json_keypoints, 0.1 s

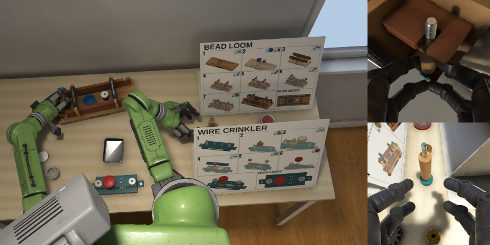R 462 -323 91, -15 -70 -70, -98 20 1, 40, tips 18 -28 147, 18 28 147, -18 28 147, -18 -28 146. L 691 122 62, 70 -42 -57, 2 81 -58, 16, tips 18 16 146, 18 -16 146, -18 -6 143, -18 5 142. Base. Camera -61 -158 1469, 36 -9 -93, -25 -97 0
{"right": {"points": [479.9, -239.8, 175.7, 491.7, -329.3, 91.1, 433.3, -317.5, 91.6], "thumb": [18.3, -27.5, 146.5], "index": [18.4, 28.0, 146.7], "middle": [-18.4, 28.0, 146.8], "ring": [-18.4, -28.2, 146.4]}, "left": {"points": [606.4, 172.5, 131.1, 691.1, 136.7, 51.9, 690.5, 107.3, 72.8], "thumb": [18.4, 15.8, 146.3], "index": [18.4, -16.4, 146.1], "middle": [-18.4, -6.2, 142.6], "ring": [-18.4, 5.2, 142.2]}, "base": [0.0, 0.0, 0.000]}

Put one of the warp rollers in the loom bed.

{"right": {"points": [479.9, -240.0, 175.5, 491.4, -329.4, 91.0, 433.3, -317.7, 91.5], "thumb": [18.3, -27.6, 146.5], "index": [18.4, 28.1, 146.7], "middle": [-18.4, 28.1, 146.8], "ring": [-18.4, -28.3, 146.3]}, "left": {"points": [606.2, 171.9, 125.1, 690.4, 130.2, 49.8, 690.2, 112.7, 62.3], "thumb": [18.4, 1.7, 140.3], "index": [18.4, 2.6, 138.1], "middle": [-18.4, 1.7, 138.8], "ring": [-18.4, -1.3, 139.4]}, "base": [0.1, 0.0, 0.000]}
